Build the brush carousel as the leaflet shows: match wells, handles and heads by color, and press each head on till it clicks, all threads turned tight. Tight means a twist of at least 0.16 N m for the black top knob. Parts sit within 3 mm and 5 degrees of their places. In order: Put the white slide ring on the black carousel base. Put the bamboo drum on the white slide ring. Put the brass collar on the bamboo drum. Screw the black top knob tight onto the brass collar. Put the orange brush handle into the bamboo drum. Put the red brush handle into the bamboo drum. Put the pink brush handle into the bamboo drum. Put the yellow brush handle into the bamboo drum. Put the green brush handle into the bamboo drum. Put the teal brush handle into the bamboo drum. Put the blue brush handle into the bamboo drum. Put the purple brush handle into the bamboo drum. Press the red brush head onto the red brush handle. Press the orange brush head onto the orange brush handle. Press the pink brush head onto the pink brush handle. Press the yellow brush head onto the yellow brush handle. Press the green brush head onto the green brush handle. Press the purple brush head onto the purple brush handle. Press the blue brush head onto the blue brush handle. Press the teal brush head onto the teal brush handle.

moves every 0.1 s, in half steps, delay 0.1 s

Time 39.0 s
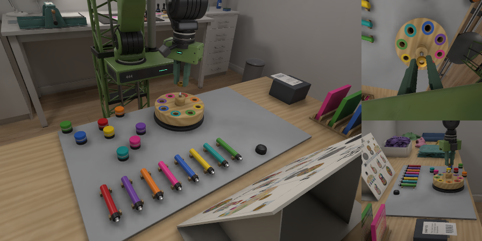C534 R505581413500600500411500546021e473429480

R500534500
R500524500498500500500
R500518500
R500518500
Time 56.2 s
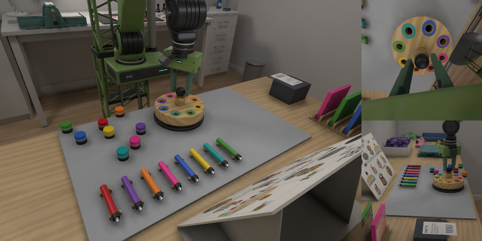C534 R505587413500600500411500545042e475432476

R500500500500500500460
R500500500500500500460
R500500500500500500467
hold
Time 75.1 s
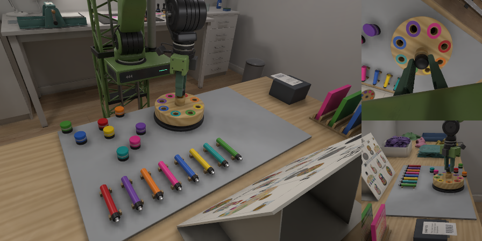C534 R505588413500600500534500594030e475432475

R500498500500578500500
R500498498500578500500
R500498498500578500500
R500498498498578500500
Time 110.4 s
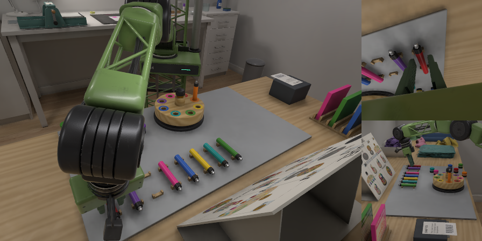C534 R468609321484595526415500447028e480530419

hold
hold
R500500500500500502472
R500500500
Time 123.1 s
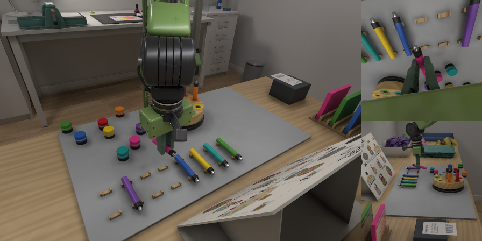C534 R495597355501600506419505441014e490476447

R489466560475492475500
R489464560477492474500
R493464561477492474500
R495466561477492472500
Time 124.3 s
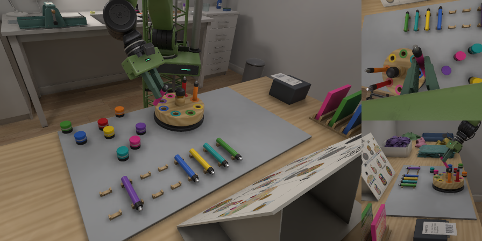C534 R493581392551578464435508425014e470441485

R515492565475492475500
R517490564475492475500
R518490566475490475500
R518490566475490475500
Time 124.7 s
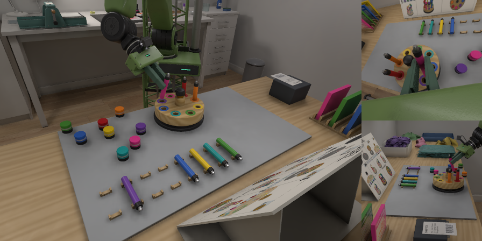C534 R497579408568556453441505420014e464440488

R517490564477492474500
R517492558479492476500
R513502541484492484500
R509514523491494491500
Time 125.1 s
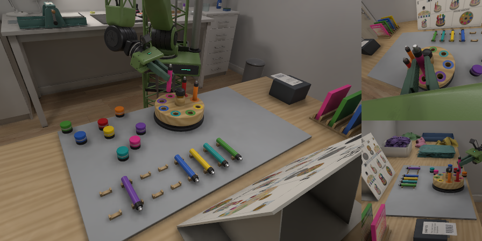C534 R500577421578535449445500416014e458443484

R505516509
R502510504500498498500
hold
hold
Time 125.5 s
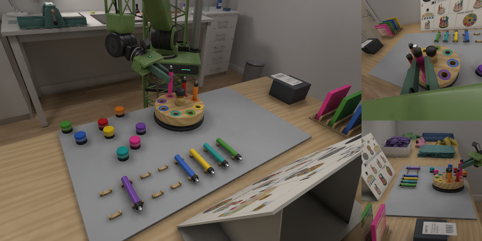C534 R501580424580532450447499415014e456447479

hold
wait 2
R500510500
R500520498502500500500
R500522498
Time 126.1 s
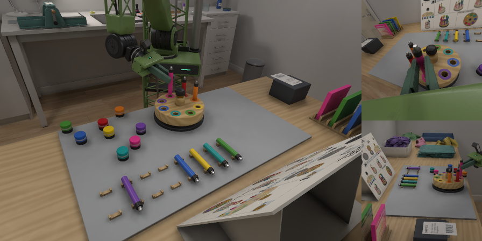C534 R501580424580532450447499415014e456447479

R502520500
R500524500
R500528500
R500526500
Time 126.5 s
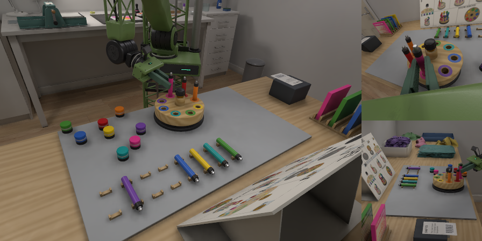C534 R501586423581532450447500415014e455452474

R500520500
hold
R500502500
hold
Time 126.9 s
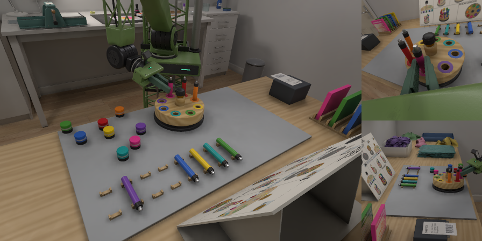C534 R501590423581532450447500415014e454455470

hold
R500500500500500500511
hold
hold
hold
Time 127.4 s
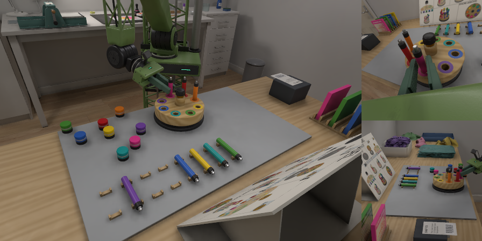C534 R501590423581532450447500415020e454455470

hold
hold
R492480505
R483460510
R477444515
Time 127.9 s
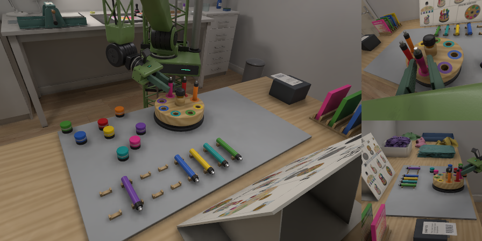C534 R500587424581532450447500415025e454454472

R479442510500500502500
R487438495505502508500
R500446478513504513500
R513470458520506518500
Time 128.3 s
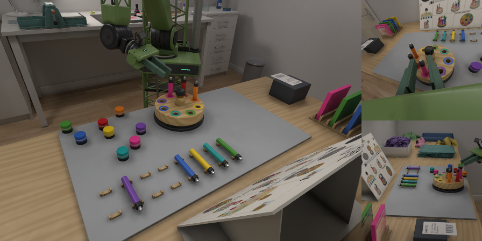C534 R496574424579537450446501416025e455442486

R520494443523508524503
R523506437523508526503
R523508439525508525500
R521510437525510525500
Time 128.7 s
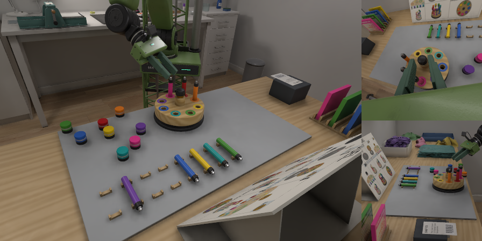C534 R501572412568558455442506419028e466435495

R521508439525510525500
R520506445523508526500
R518508448521508524500
R517506452518508520500
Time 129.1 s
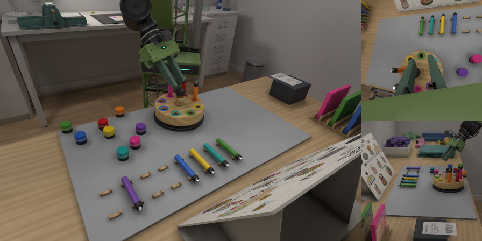C534 R505574401555575463436509424028e476435494

R517504454518506518500
R515504456518506520500
R515504456518508520503
R517504456518508520500
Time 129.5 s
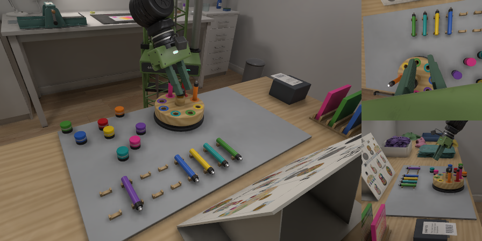C534 R509575389539588474430509429028e483438489

R517506454520506520500
R518504450523508522500
R518504446525508525500
R520504443525508525500
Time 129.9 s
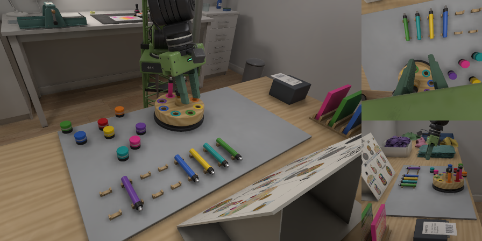C534 R513576378523597488425509434031e490444480

R518504442523510526500
R520502443523508528500
R522502443525508525503
R522510443525508525500
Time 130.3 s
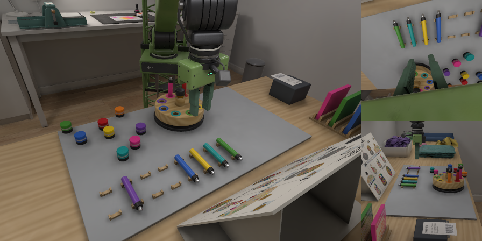C534 R517576365503600506420505441031e499457465

R520518445525508525500
R519546456521506522500
R512578466516504514500
R508592481509502509500
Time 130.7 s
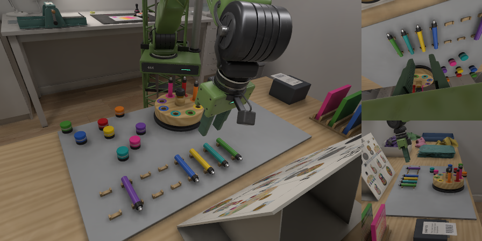C534 R521583354486596522416501446034e509478448

R505590491505502506500
R500564502
R496542502
R496520504
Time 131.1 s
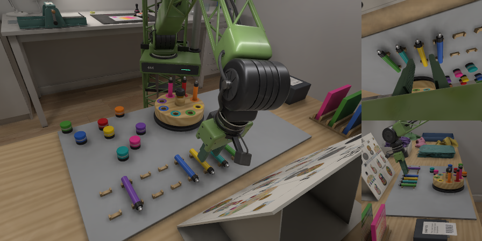C534 R522600352483595526415500447034e512492439

R500510502
R500504500
R500500500
hold
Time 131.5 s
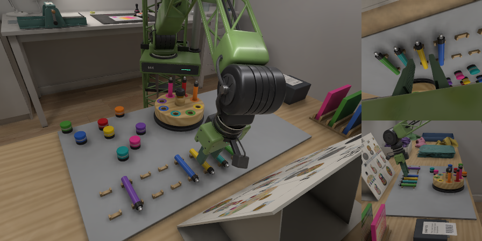C534 R522602353484595526415500447034e512492439

hold
hold
R497518506500500500497
R493536511500500500494
R493540511
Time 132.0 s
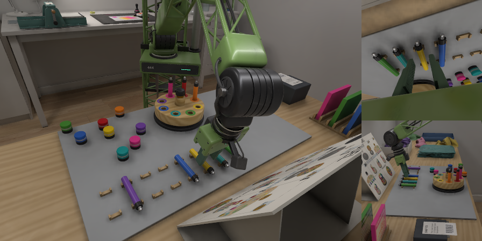C534 R521605354484595526415500447030e512492439

R495532509
R497518506500498500500
hold
hold
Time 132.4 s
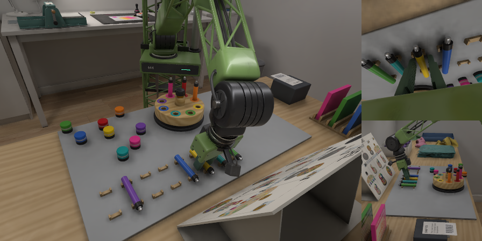C534 R520611355483595526415500447028e511494438

R500500500500500500472
hold
hold
hold
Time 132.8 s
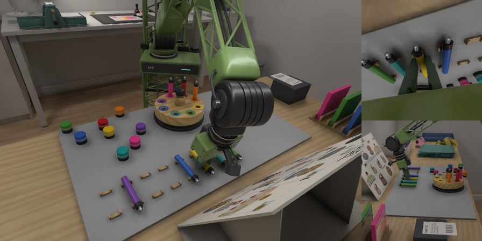C534 R520611355483595526416500446020e511494438

hold
hold
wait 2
R500476500
R500456502500498496500
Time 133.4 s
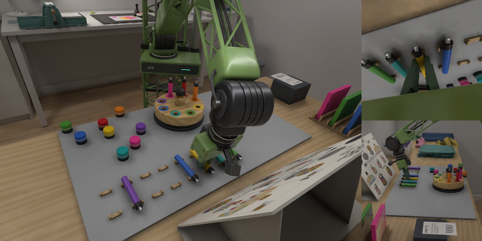C534 R520611355483595526416500446014e511494438

R501456512498490486500
R504472522500482478500
R505478528499480474500
R505482528497478472500
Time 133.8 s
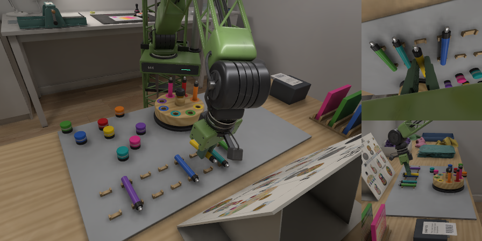C534 R521603357489596525419505442014e509486442

R503482530497478470500
R505482530499478470500
R505482530499478470500
R505482528499478472500
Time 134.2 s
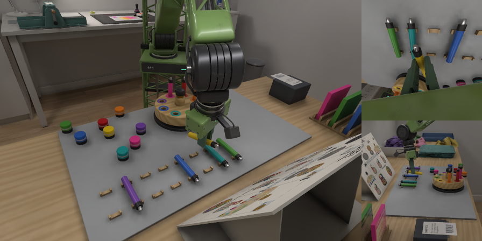C534 R522599365508597522435522427014e503477448

R505480530499478472500
R505484530499478470500
R504482532497478470500
R504480532497478472500
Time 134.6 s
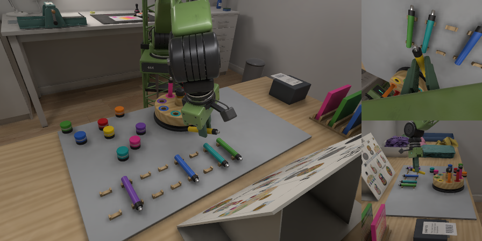C534 R523595371525594523455533417014e497471452

R506480532499478472500
R504480532499478472500
R504480532499478470500
R506480532499476470500
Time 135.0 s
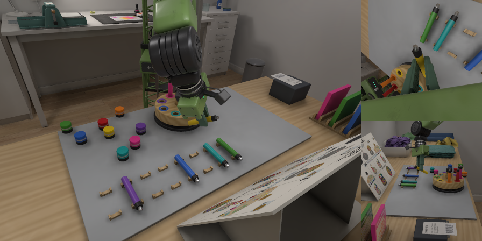C534 R524590378540588527478538410014e492467455

R504480532499476472500
R502478534499478472500
R502478534499478472500
R502480532499478472500
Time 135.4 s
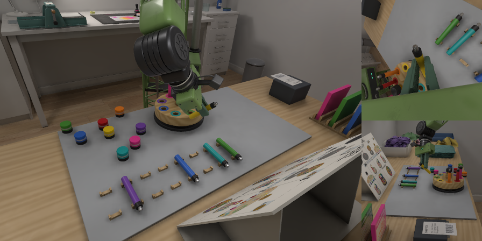C534 R525586386553578534503538408014e488466456

R502480534499478472500
R500482534499476470500
R502484534499476470500
R502488532499478472500
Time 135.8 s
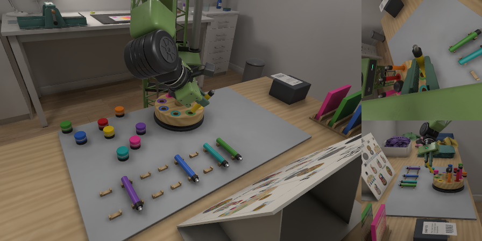C534 R525581393562566543527533410014e485466455

R500490534499478472500
R498492534499478472500
R498494534499476472500
R498494534499476472500
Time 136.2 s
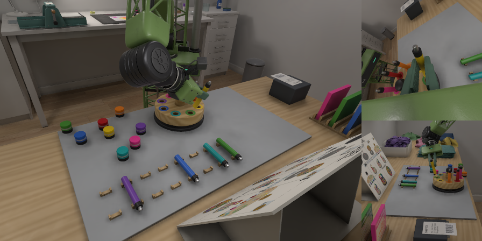C534 R525579401567552553548523416014e483468453

R498494534499478472500
R498494534499478472500
R498496532499478474500
R497498528499480476500
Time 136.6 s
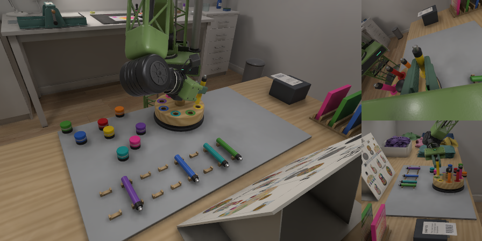C534 R525577409567539564566509425014e483472450

R498506518498488484500
R499516508499494492500
R500514504
R500508502500498500500
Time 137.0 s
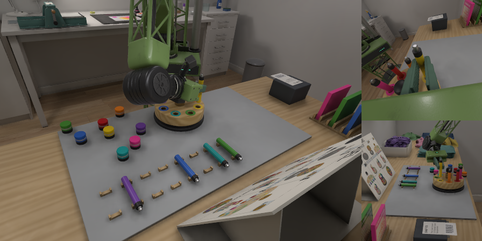C534 R524579413564531570574500432014e483475448

hold
hold
hold
hold
hold
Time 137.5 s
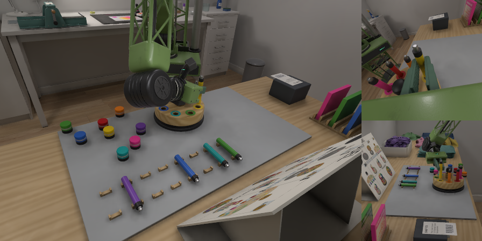C534 R524580413564531571574500433014e483476447

R500510500
R500520500
R500522500
R500518500
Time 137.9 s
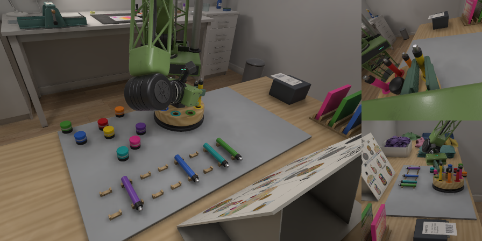C534 R524583413564531571574500433014e484477446

R500524500
R500528500
R500526500
R500518500
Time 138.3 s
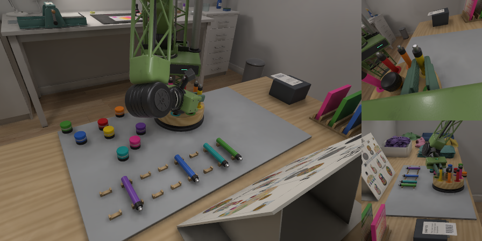C534 R524588413564531571574500433014e484480444

R500510500
hold
hold
R500500500500500500511
hold
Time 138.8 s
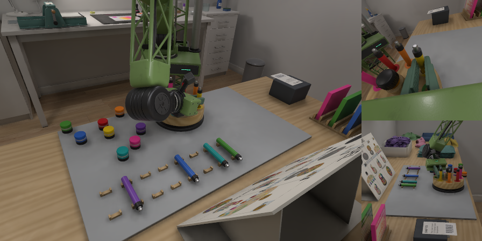C534 R524590413564531571574500433014e484482443

hold
hold
hold
hold
hold
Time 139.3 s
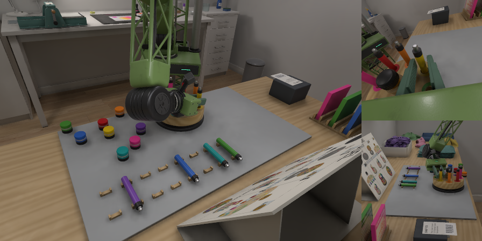C534 R524590413564531571574500433025e484482443

R488486487
R479472472500502502500
R480474464501508510500
R487486459500514518500
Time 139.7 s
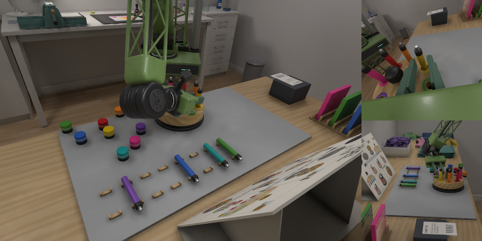C534 R522587410564531570574500433025e482481443

R496498460501520524500
R504506465503524528500
R508510467503524528500
R506512465501522528503
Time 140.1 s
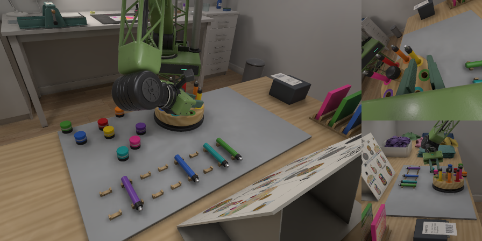C534 R521586402567542562562513423025e480478445

R506512465501522528503
R506510467501524528500
R507510469501524530500
R507510469501524530500
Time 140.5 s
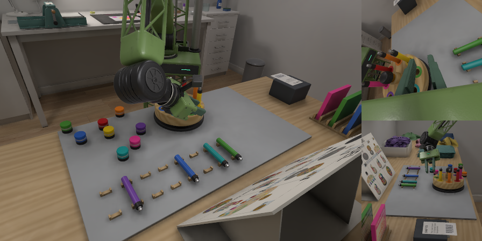C534 R522589393566557549541528413028e481476447

R509512469503524528500
R509510471501524528500
R511510471501522530500
R509508473501522530500
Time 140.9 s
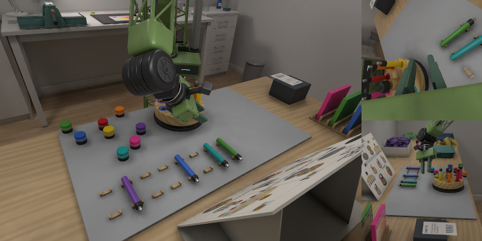C534 R524591387561569540520536409028e484473450

R509512473501524528500
R511510475501524528500
R513510474501522530500
R513510476503522530503
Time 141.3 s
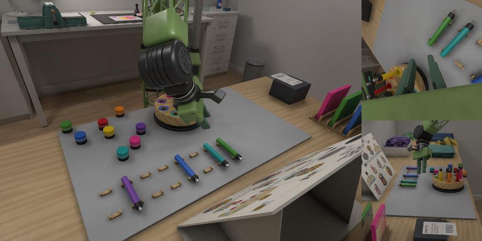C534 R527593380549582531492540408028e490471452

R514508478503522528500
R516510478501522528500
R516508480501524530500
R518506480501524530500
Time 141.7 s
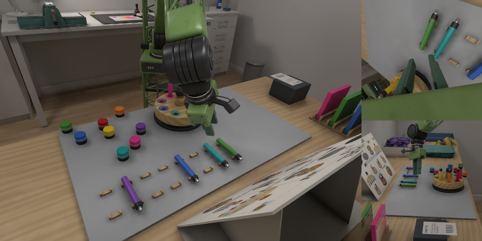C534 R530595375534590526468537413031e496471452

R518508480501522528500
R518508482501522528500
R518506484501522530500
R521506486503522530500
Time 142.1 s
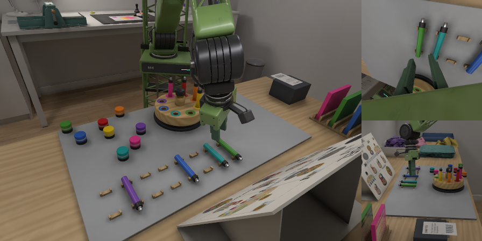C534 R534597371518596523445529421031e505472452

R520506484503524528500
R521506486501524528503
R521504488501522530500
R525504487503522530500
